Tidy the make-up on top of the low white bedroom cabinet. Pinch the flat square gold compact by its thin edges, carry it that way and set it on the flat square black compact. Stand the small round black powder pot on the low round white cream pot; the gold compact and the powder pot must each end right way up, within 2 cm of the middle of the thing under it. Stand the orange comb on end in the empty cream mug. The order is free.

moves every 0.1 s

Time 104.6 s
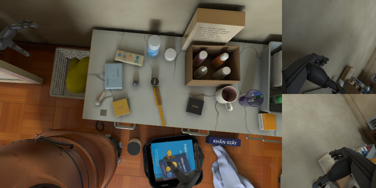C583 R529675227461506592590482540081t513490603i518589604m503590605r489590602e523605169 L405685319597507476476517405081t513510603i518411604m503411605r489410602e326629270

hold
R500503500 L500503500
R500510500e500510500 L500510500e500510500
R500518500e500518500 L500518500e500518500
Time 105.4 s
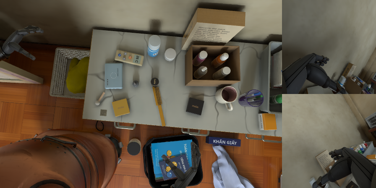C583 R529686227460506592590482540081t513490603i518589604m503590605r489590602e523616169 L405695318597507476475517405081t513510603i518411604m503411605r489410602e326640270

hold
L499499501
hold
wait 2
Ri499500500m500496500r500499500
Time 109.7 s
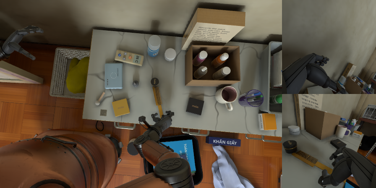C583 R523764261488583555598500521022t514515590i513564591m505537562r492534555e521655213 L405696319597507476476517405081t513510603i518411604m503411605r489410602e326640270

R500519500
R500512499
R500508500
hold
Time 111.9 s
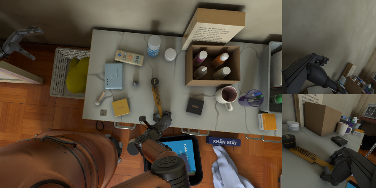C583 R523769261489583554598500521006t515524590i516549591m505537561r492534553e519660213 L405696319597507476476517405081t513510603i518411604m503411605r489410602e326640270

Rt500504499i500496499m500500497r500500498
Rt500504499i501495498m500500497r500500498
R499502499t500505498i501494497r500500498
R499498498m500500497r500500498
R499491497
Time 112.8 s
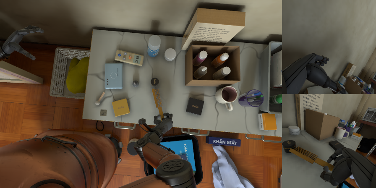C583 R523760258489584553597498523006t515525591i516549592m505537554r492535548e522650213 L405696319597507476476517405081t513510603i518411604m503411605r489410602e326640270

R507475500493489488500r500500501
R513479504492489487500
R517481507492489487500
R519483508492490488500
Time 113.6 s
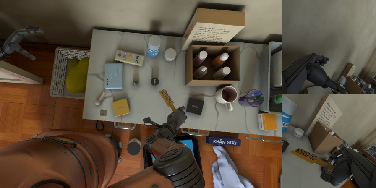C583 R537743261509594532579474556006t515525591i515549592m505537555r492535549e520632223 L405696319597507476476517405081t513510603i518411604m503411605r489410602e326640270

R520485508493490488500
R520485507492489488500
R520485507492489487500
R520486507492490487500
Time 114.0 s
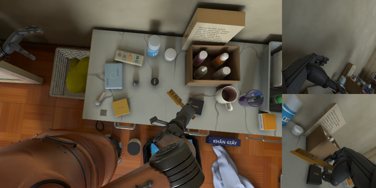C583 R547736265525594523560467573006t515525591i515549592m505537555r492535549e518626226 L405696319597507476476517405081t513510603i518411604m503411605r489410602e326640270

R521485507492490487500
R520485507492490488500
R520486507492489488500
R520486507493489488500
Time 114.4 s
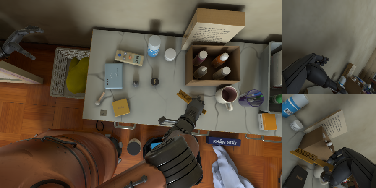C583 R556730268539591517541466585006t515525591i515549592m505537555r492535549e516622229 L405696319597507476476517405081t513510603i518411604m503411605r489410602e326640270

R520486506493490487500
R521486507492490487500
R520487507492489488500
R520487506492489488500
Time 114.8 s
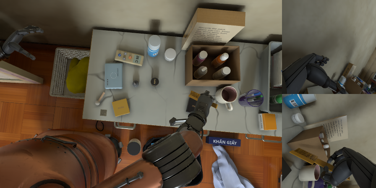C583 R566724271553584515521471593006t515525591i515549592m505537555r492535549e514620231 L405696319597507476476517405081t513510603i518411604m503411605r489410602e326640270

R521486506492489487500m500500501r500500501
R521486507492490487500
R521487506493490488500
R521488506493489488500
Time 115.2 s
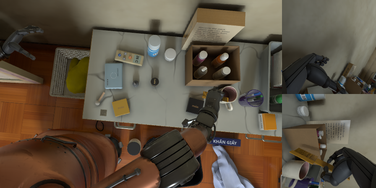C583 R575718274566574515500480598006t515525591i515549592m505537556r492535550e513620232 L405696319597507476476517405081t513510603i518411604m503411605r489410602e326640270

R521488506492489487500
R521488507492490487500
R522488507493490488500
R522489506493491489500
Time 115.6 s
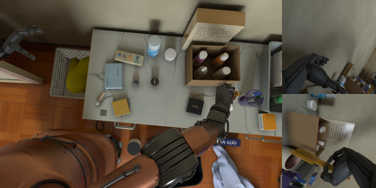C583 R585712278576562519481493598006t515525591i515549592m505537556r492535550e513622233 L405696319597507476476517405081t513510603i518411604m503411605r489410602e326640270

R519493505495493492500i501496498
R515496504498496495500
R510498502
R504499501
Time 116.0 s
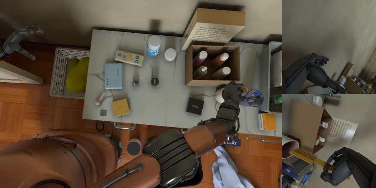C583 R592710280580557522474499597006t515525591i516549592m505537556r492535550e514626232 L405696319597507476476517405081t513510603i518411604m503411605r489410602e326640270

R501499500499500500500
R500500500
hold
hold
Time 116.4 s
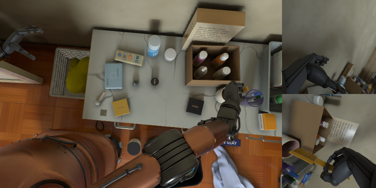C583 R592710280580557521474500597006t515525591i516549592m505537556r492535550e514626232 L405696319597507476476517405081t513510603i518411604m503411605r489410602e326640270

R499508499501500500500i500497498
R499517498501501500500t499501499
R498526498502502501500m500500501
R496529499502503502500
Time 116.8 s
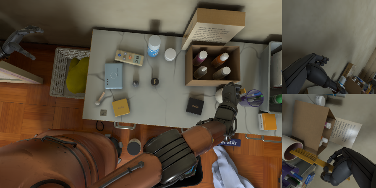C583 R592717279580557521476498597006t514524591i515549591m505537556r492535550e515631232 L405696319597507476476517405081t513510603i518411604m503411605r489410602e326640270

R495531499
R497529499
R498525499
R498520499501500500500
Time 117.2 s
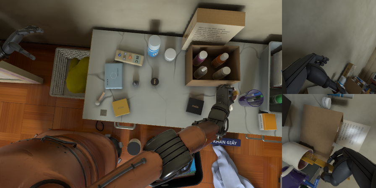C583 R590730279579558520477498597006t514524591i515549591m505537557r492535550e515643231 L405696319597507476476517405081t513510603i518411604m503411605r489410602e326640270

R499514499
R499509500500500499500
R495507500501500496500
R492505498502500494500
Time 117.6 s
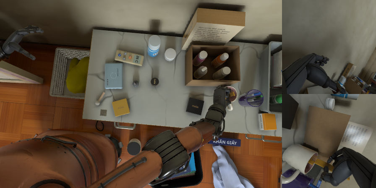C583 R589735279581556521477497597006t514524591i515549591m505537557r492535550e514648231 L405696319597507476476517405081t513510603i518411604m503411605r489410602e326640270

R494502498501500495500
hold
hold
hold
R500500500t500501499i500499499
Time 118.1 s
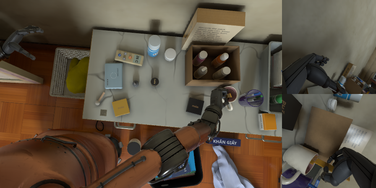C583 R588735278583552521477497597006t514524591i515549591m505537557r492535550e514648231 L405696319597507476476517405081t513510603i518411604m503411605r489410602e326640270

R500501500t501500500i500499500
R499501499t500498500i500502500
R498500499t499495501i499504500
R498499500t498490500i498513500m500500501r500500501
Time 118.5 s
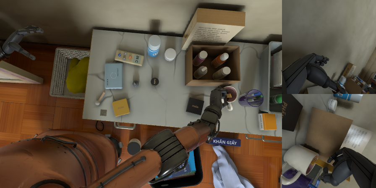C583 R588735278583552521477497597009t514523591i515550591m505537557r492535550e514649231 L405696319597507476476517405081t513510603i518411604m503411605r489410602e326640270

R496499499t499484505i498523505m500500502r500499503
R491498498i498521505m500500504r500499504
R484496497t500489504m500500504r500499504
R473496495
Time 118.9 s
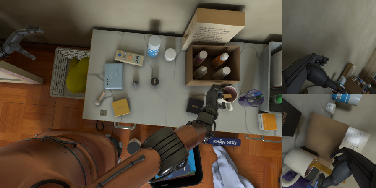C583 R582734277583552521477497597037t513506596i513574596m505537561r492534554e514645233 L405696319597507476476517405081t513510603i518411604m503411605r489410602e326640270

R461497493500500502500
R453499493499500505500t500499500m500500501r500500501
R450501494497499509500e496474508
R448504496496499511500
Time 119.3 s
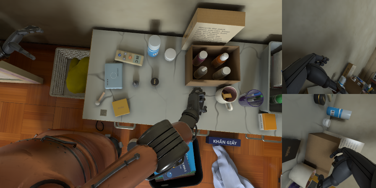C583 R564734274579558520477497597039t513504596i513574596m505537562r492534555e511634237 L405696319597507476476517405081t513510603i518411604m503411605r489410602e326640270

R448506498497499511500
R449510502497499512500
R450511505496499512500
R451513511496499512500
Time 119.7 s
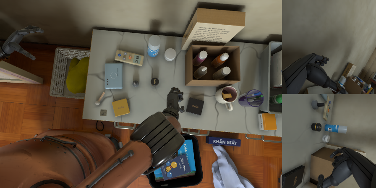C583 R542739274568572518476499597039t513504596i513574596m505537562r492534555e508629242 L405696319597507476476517405081t513510603i518411604m503411605r489410602e326640270

R454514518497499512500
R461515526497499512500
R467515533496499511500
R474514535497499510500
